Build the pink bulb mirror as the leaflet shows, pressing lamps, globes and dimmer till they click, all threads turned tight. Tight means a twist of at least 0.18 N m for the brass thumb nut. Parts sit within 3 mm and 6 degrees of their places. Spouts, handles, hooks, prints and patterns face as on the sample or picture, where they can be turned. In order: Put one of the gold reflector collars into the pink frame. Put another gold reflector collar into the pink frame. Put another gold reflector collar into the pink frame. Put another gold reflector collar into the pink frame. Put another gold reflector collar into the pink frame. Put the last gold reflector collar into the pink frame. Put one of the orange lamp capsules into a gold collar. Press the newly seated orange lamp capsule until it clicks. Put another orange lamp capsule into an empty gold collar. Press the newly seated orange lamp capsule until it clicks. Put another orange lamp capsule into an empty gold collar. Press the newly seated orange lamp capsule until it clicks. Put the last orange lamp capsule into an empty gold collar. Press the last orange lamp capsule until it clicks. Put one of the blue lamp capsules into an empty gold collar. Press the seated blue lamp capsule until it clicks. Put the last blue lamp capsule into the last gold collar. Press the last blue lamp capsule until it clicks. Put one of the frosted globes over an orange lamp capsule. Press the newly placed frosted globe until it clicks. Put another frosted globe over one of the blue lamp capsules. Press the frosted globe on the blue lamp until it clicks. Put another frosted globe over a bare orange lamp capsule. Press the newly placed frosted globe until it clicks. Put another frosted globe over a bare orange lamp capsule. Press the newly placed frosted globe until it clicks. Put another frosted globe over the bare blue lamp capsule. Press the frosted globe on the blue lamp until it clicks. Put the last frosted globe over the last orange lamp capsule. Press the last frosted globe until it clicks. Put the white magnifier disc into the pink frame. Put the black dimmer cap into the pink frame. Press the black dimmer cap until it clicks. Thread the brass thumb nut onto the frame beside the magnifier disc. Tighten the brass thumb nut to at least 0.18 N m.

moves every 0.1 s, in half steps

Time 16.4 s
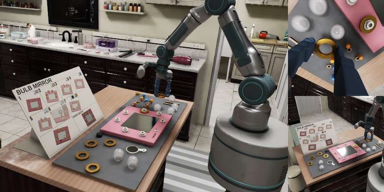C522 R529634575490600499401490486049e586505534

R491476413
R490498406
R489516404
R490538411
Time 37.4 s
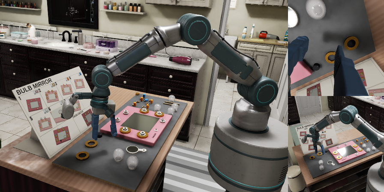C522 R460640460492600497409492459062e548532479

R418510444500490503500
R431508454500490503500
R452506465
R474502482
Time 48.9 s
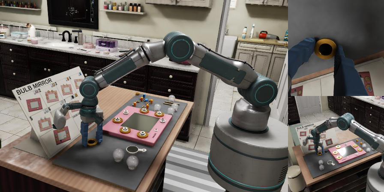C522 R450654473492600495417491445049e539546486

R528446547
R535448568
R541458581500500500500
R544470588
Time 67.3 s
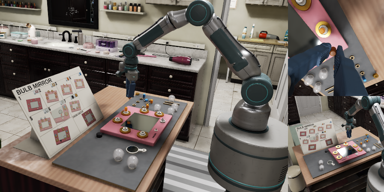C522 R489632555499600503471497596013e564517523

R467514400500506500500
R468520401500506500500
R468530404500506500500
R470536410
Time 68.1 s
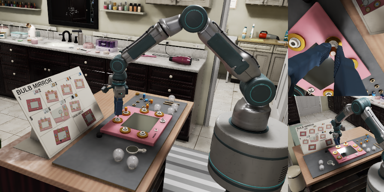C522 R478642523499600504477496597013e555522508

R503502500
hold
hold
R503506500
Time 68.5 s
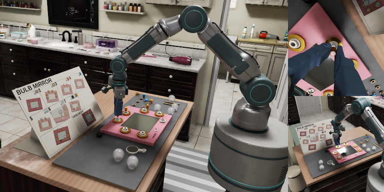C522 R478642523499600504477496597013e555522508

R503510500
R503514500
R503512500
R503512500
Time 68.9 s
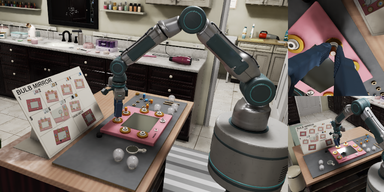C522 R478644523499600504477496597013e554523509

R503512500
hold
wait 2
R503502500
R503502500500500500514
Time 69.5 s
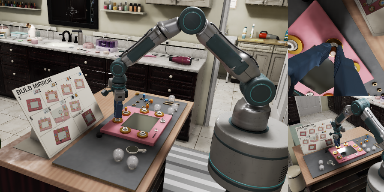C522 R478645523499600504477496597013e553524509

hold
hold
hold
hold
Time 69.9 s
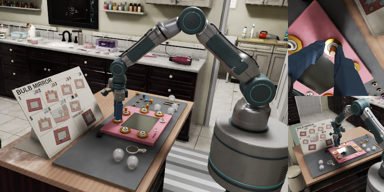C522 R478645523499600504477496597027e553524509

hold
R503502503
R501498504
R503476503496500498500
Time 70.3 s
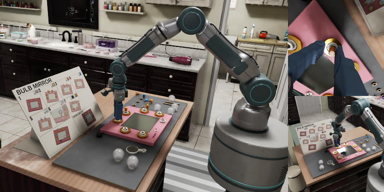C522 R478645524499600503477496597027e553524509

R503456497493500498500
R507464486
R508488475497500500500
R506510476
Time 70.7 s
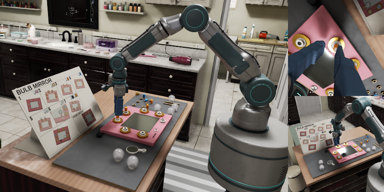C522 R478639521500600500477500597027e556521508

R503522492
R503530500
R504536502
R504540502
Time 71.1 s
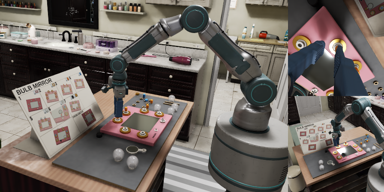C522 R478641520499600500477499597027e555522508

hold
hold
R504518502
R505500503
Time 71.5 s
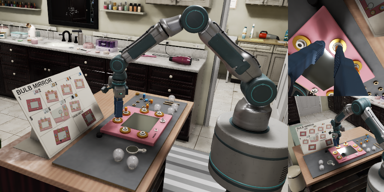C522 R478641520500600500477500597027e554523508

R511490509
R517480520
R530470538
R540468556
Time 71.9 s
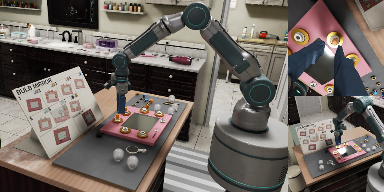C522 R482637526500600500477500597027e558519510

R550478573
R555490582
R559500587
R559504587
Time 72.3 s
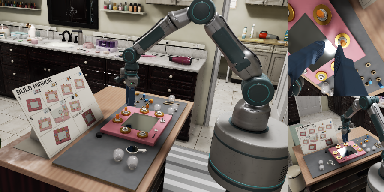C522 R493635543500600499477500597027e565515517

R559510587
R559512587
R559514587
R559516587
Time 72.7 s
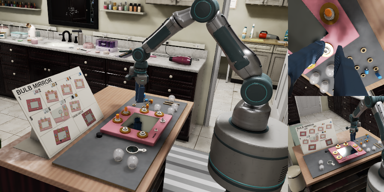C522 R505637561499600499477500597027e570513526

R557520585
R555522582
R546520569
R535514549
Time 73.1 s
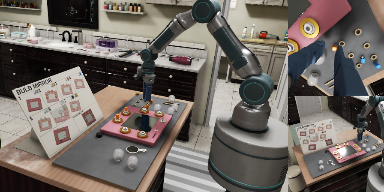C522 R515641576499600499477501597027e573515535

R519508526
hold
hold
hold
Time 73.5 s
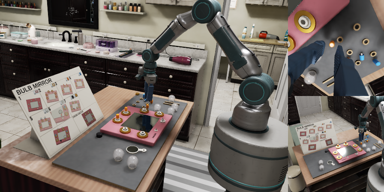C522 R516642578500600500477500597027e574515537

hold
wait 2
R500502497
hold
hold
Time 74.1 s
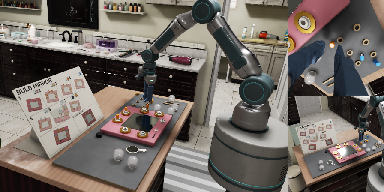C522 R516642578500600500477500597027e574515537

hold
R504500499
hold
hold
R503500500
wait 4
R503502500
hold
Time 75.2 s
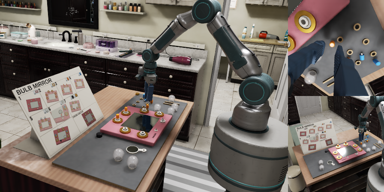C522 R516642578500600500477500597027e574515537

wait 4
R502502499
hold
hold
R502500499
hold
hold
R502520499
R502538499
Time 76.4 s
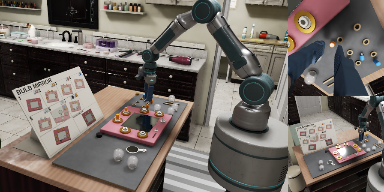C522 R516643578500600500477500597027e573515537

R503554497
R502554496
R503542495
R503524495
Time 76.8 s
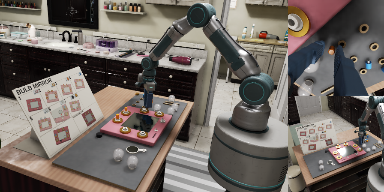C522 R516653577500600500477500597027e569520540

hold
hold
hold
R502502499500500500482
hold
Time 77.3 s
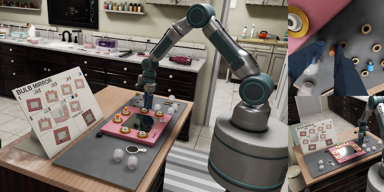C522 R516654577500600500477500597027e569521540

hold
hold
hold
R503500500500500500494
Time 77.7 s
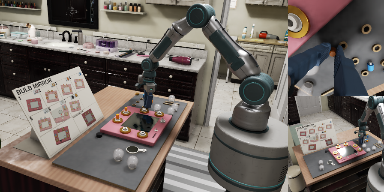C522 R516654577500600500477500597014e569521540

R503500500500500500494
hold
hold
R501482489
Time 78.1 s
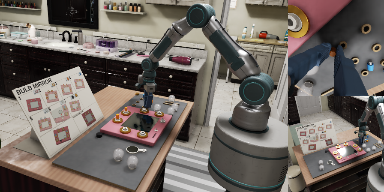C522 R516654577500600500477500597013e569521540

R499460477500498500500
R498442454501494502500
R497440432501490502500
R494452410502486499500
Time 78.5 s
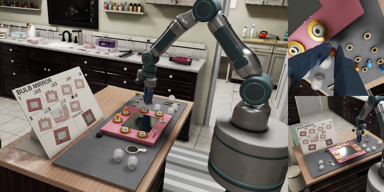C522 R515642566499600501472499596013e573513532

R491468397502484499500
R490482390500484500500
R492488386498484501500
R492494386498484501500
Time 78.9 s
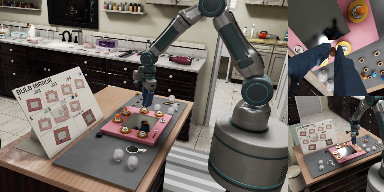C522 R513638544499600502461498592013e575507519

R492498386500484500500
R492502386500484500500
R492504386498484501500
R493506387498484501500
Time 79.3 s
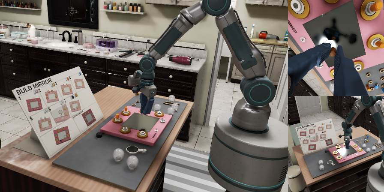C522 R511638520499600503450497587013e575505508

R493508387498484501500
R492512386500482500500
R493516390500484500500
R494514410498488501500
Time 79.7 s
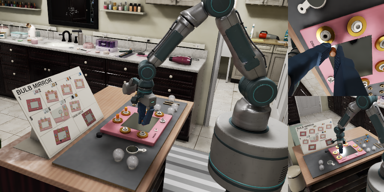C522 R509641497499600504441496580013e573506497

R495512436498490501500
R498506467
R501504489
hold
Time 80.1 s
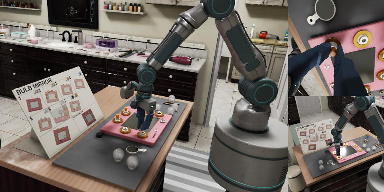C522 R508642491498600503438496578013e571507493

hold
hold
R504506499501500502500
R507510499503500503500
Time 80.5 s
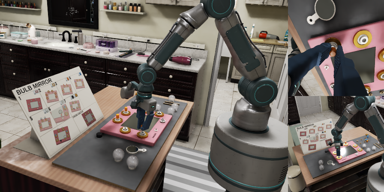C522 R508642491498600504438496578013e571507493

R507512499
R503512500
R503512500
R503512500
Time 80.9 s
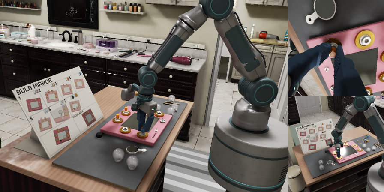C522 R509645491497600504438495578013e570507492

R503508500
hold
hold
R502500499500500500514
hold
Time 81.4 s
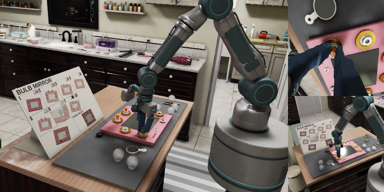C522 R509645491497600504438495578014e570508492

hold
hold
hold
hold
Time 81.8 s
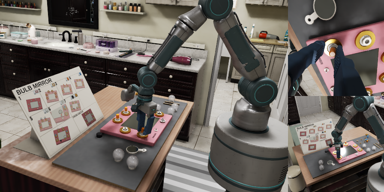C522 R509645491497600504438495578027e570508492

hold
hold
R506502500
hold
hold
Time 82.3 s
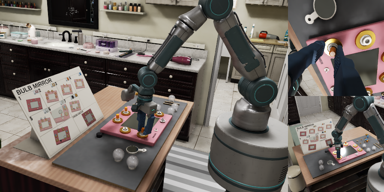C522 R509645491497600504438495578027e570508492

hold
hold
R501502502
R500498503
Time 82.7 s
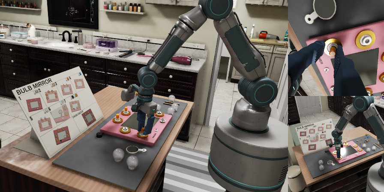C522 R509645491497600504438495578027e570508492

R501476502495500497500
R504456499490500495500
R513466491
R521492482
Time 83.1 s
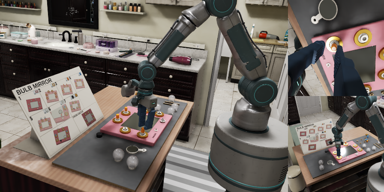C522 R510639490499600500438499578027e573505494

R516512481
R506522492
R503530500
R503536503
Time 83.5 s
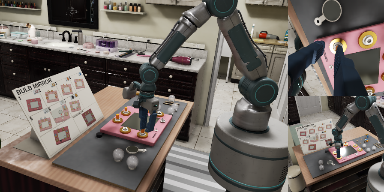C522 R511641489498600500438499579027e573505492

R503538503
hold
R504538502499500496500
hold
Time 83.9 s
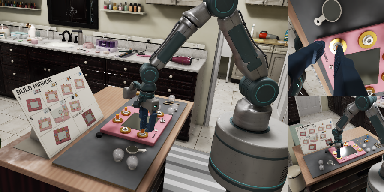C522 R511641489499600500438499579027e572506492

hold
R504520502
R503502503
R503490513
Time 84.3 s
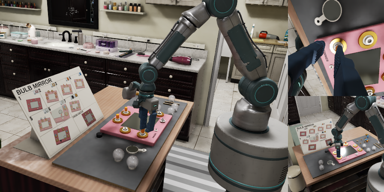C522 R511641489500600500438500578027e573506493

R506482529
R512472553
R513468573
R513474595
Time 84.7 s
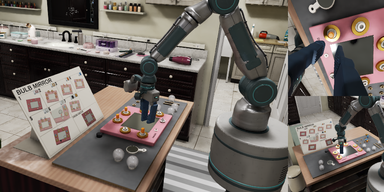C522 R512635501500600499438500579027e577503497

R513484605
R514490612
R513494613
R513498613
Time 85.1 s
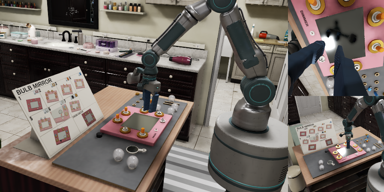C522 R515633524500600499438501579027e580502507

R514502612503500500500
R515504613
R515506613
R514508612
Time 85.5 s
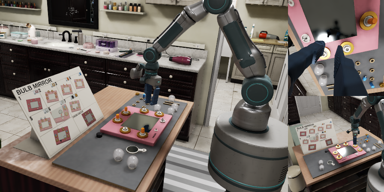C522 R517634547500600499438501579027e580504518

R514508612
R514510612
R514512612
R513516610
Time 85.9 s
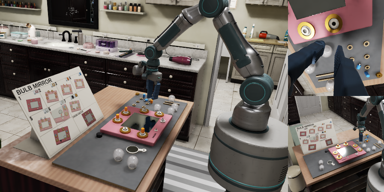C522 R520635570500600499438501579027e579508529

R513516610
R514520609
R513524605
R512524585
